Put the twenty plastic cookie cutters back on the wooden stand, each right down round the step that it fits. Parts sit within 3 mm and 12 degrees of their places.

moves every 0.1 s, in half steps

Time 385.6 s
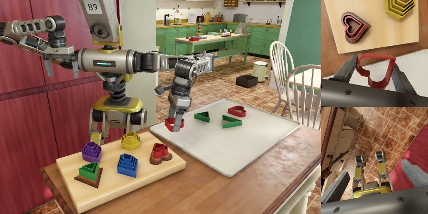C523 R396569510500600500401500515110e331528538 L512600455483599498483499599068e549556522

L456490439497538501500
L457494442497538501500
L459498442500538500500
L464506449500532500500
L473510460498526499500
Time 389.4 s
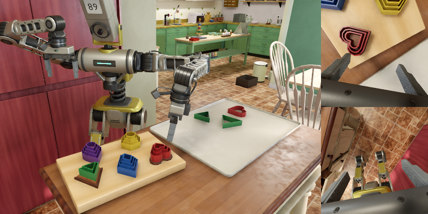C523 R397569510500600500401500515110e331528538 L513604452482598501512501599097e544556516

L581510581502482501500
L580510583502482501500
L580510583502482501500
L580510583501480498500
L581510581501480498500
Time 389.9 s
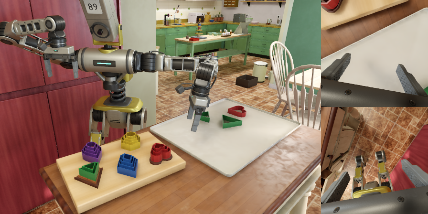C523 R397569510500600500401500515110e331528538 L535606474483599498495501600097e559563541

L581510581502480501500
L581512581502482501500
L580512583500482500500e506536588
L578510582500480500500
L578510582502480501500
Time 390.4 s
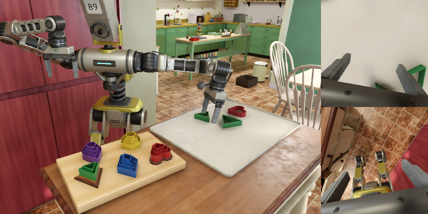C523 R397569510500600500401500515110e331528538 L556609495482598495477501597097e563571566

L580510583503482499500
L581512581501482498500e489506573
L581512581501480498500e488488572
L581510581500480500500e486484566
L581510581500480500500e485488555
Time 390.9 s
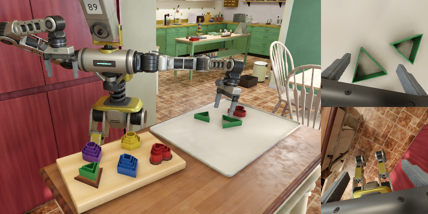C523 R396570510500600500401500515110e331528538 L577612517484598492460500592097e560572585

L581510581500480500500e486482547
L578510582501480498500e488484539
L577510580501482498500e487498531
L573512575500482500500
L563516564500484500500
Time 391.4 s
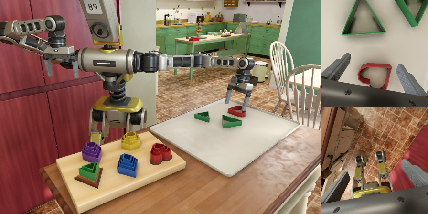C523 R397569510500600499401500515110e331528538 L596615537485598490446500584097e556570595

L549518550503488499500
L532516531503494499500
L516514517501496498500
L506508505
hold
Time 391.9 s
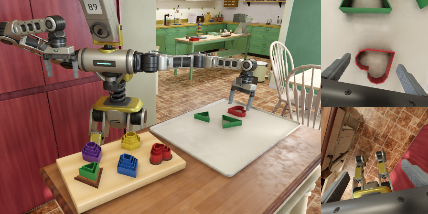C523 R396569510500600500401500515110e331528538 L604618545486599490440500580097e556570596

hold
L501510498499500502500
L501520498
L501530498
L500536500
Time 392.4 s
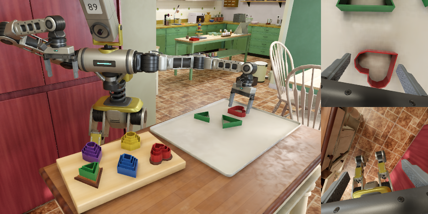C523 R396569510500600500401500515110e331528538 L604623544486598489440500580097e556571596

L500530500
L500520500
L500510500
hold
hold
L500500500500500500484
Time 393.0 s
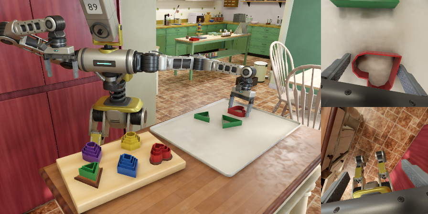C523 R396569510500600500401500515110e331528538 L604627544486598489440500580097e556573596

hold
hold
hold
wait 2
L500490500
L498478499
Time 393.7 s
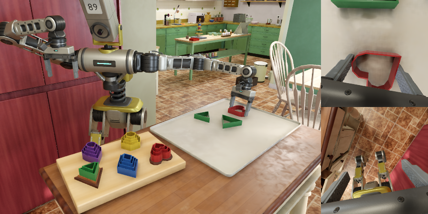C523 R397569510500600500401500515110e331528538 L604626544486598489440500580084e556573596

L496460498
L492446494500502500500
L470442470500508500500
L447450443500514500500
L431464427500518500500e509498482
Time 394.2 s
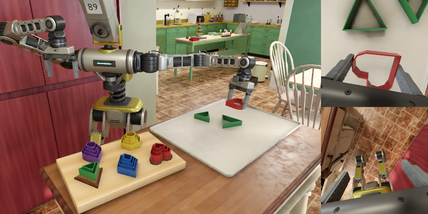C523 R396569510500600500401500515110e331528538 L596613536485598491446500584084e556569595

L423476420500518500500e509506478
L419484419499518502500
L419486419499520502500
L419490419500520500500
L420488417500520500500
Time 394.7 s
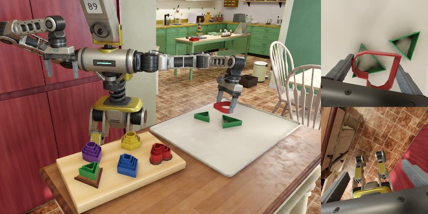C523 R396569510500600500401500515110e331527538 L575609515484599493462500592084e559568586

L420486417499520502500
L420486417499520502500
L420488417500518500500e511498423
L419488419500518500500
L421486420500520500500
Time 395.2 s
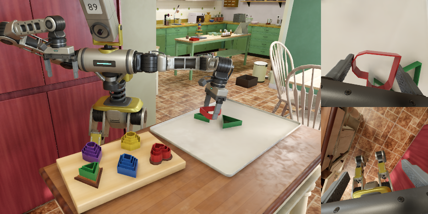C523 R397569510500600500401500515110e331528538 L553605493483598497479500598084e563567567

L422486418500520500500
L420488417500520500500
L420488417499518502500
L419486419497518501500
L421486420498520499500
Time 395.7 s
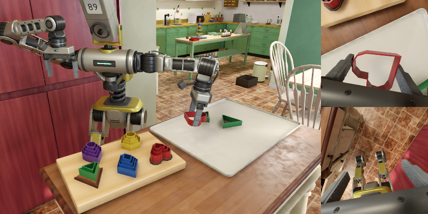C523 R397569510500600499401500515110e331528538 L534602473482598499495500600084e559564542

L422488418500520500500
L422488418500518500500e449482404
L419488419498518499500
L419486419498520499500
L423492420500520500500
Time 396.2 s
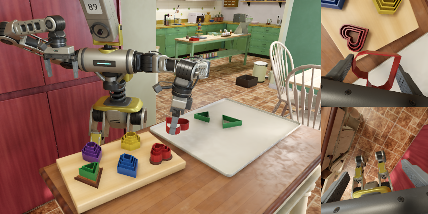C523 R396569510500600499401500515110e331528538 L511598449483598504515499599084e545560516

L427496425497518501500
L439504437497514501500
L453512451498510499500
L471518468498506499500
L485518484500504500500
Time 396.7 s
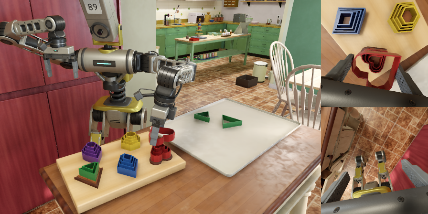C523 R396569510500600500401500515110e331528538 L498601435483599504525500597084e528560501

hold
L500502500
L500500500
hold
L500504500
L500518500
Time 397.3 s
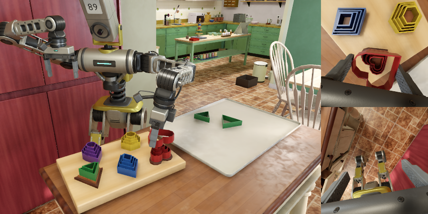C523 R396569510500600500401500515110e331528538 L498602435483598505526500597084e527560501

L500536500499500502500
L500548500
L502550501
L500550500e506516501
L500548500e504514502
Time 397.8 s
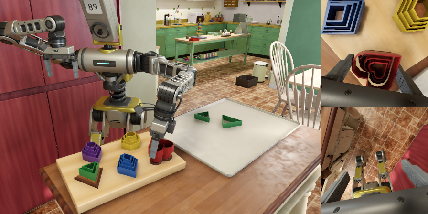C523 R397569510500600500401500515110e331528538 L498614435482598505526500597084e528565502

L500538500e502512501
L500526500
L500512500
L500508500500500500510
L500502500500500500507
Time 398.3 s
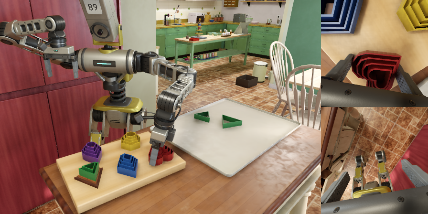C523 R396569510500600500401500515110e331528538 L498620435482598505526500597092e529567502

hold
hold
L500500500
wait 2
L500490500
L500478500
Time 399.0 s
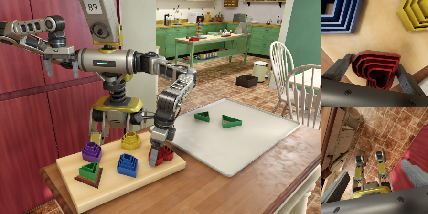C523 R397569510500600500401500515110e331528538 L498619435482598505526500597091e529567502

L500458500
L502442505
L517436528499502502500
L536442555500506504494
L550464580502508505500
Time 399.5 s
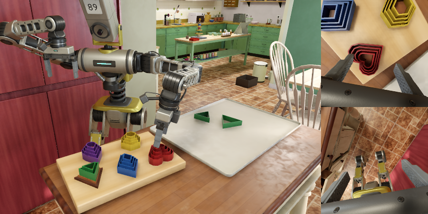C523 R397569510500600500401500515110e331528538 L503604443481598505528501596085e535563506

L558488592504510506500e578500573
L561504599505512509500e578506587
L560510600505512509500e569508591
L560514600505512509500e560508591
L560516600505512507500
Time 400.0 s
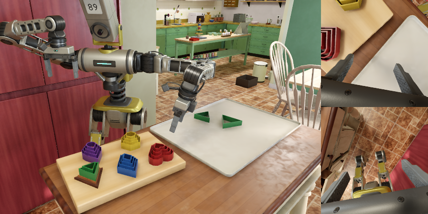C523 R397569510500600500401500515110e331528538 L519606469475596509538501593085e554564529

L562516601505510507500
L561514599505510507500
L561514599505512509500
L559514598505512509500
L561514599504510506500
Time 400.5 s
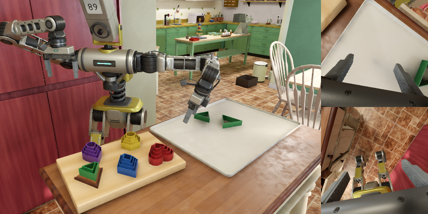C523 R396569510500600500401500515110e331528538 L533609493470594515546501589085e562565555

L561514599505510504500e506502594
L560514600505512507500e499504589
L559514598505512507500e493502583
L558514595505510507500e488486581
L556516591506510505500e486470566
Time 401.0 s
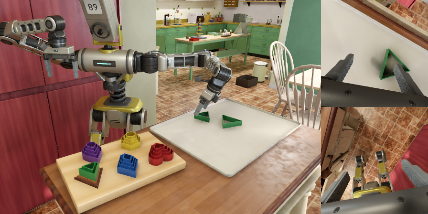C523 R397569510500600500401500515110e331528538 L550614522465591522555500584085e561564579

L549516577505508504500e485464555
L537518560503506504500e487476540
L524518538502506501500
L515514520502504501500
L507508508
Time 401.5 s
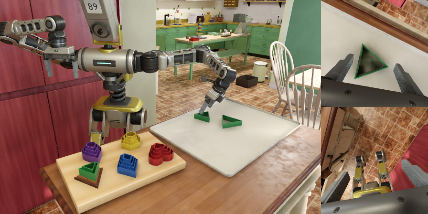C523 R396569510500600500401500515110e331528538 L558618533464590526559500581085e559559588

hold
hold
L498510499
L498522499
L498532499
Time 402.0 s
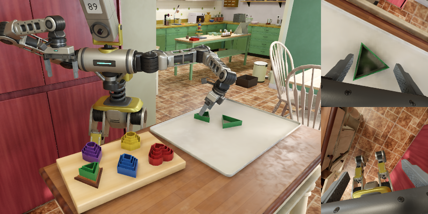C523 R396569510500600500401500515110e331528538 L558621533464590526559500581085e559559588

L500534500
L500528500
L500520500
L500510500
hold
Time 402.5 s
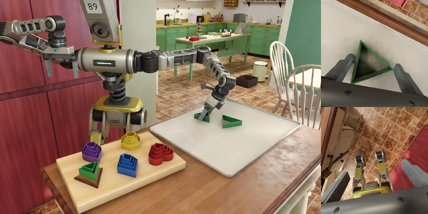C523 R396569510500600500401500515110e331528538 L558626534464590526559500581085e559559587

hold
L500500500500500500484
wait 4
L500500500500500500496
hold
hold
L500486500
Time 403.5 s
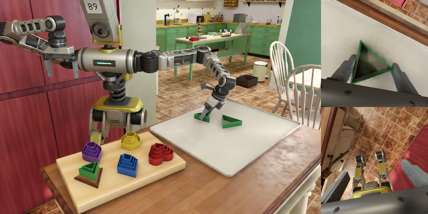C523 R396569510500600500401500515110e331528538 L558626534464590526559500581073e559559587

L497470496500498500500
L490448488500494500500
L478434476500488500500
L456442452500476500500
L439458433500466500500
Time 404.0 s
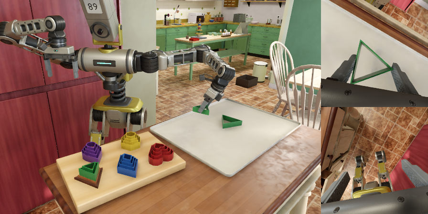C523 R396569510500600500401500515110e331528538 L555615530463590523553500585073e559558586

L431474422500460500500
L429482421500460500500
L429486421499460502500e510516456
L429488421499458502500e508514455
L431488422500458500500
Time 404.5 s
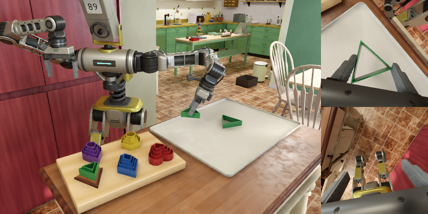C523 R397569510500600500401500515110e331528538 L534608507457590507517500599073e562561575

L430488424500460500500
L431488422500460500500
L431488422499458502500
L429488421499458502500
L429488421500460500500
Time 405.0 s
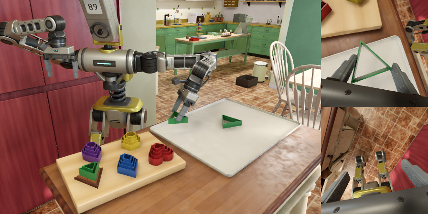C523 R397569510500600500401500515110e331528538 L516605486457590491479500598073e563563559

L431488422500460500500
L431486422500458500500
L431486422500458500500
L431488422498460499500
L431488422497460501500
